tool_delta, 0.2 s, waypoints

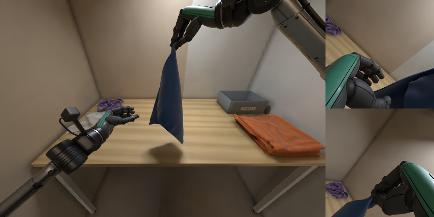R 42 3 423, -47 76 45, -55 -65 53, 0, tips 16 42 123, 22 51 126, 5 47 125, -13 47 122, -28 49 109. L -117 237 356, 83 11 54, 54 1 -84, 35, tips 15 -22 124, 21 -72 125, 4 -72 126, -13 -72 121, -28 -74 109. Base. Head 0 24. Camera 523, 0 52 86, 100 0 0

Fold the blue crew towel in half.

R500500500500500500500t506539476i495473486m500489494l500501500 L500500500500500500501t500500500i500500500m500500500r500500500l500500500 B500500500
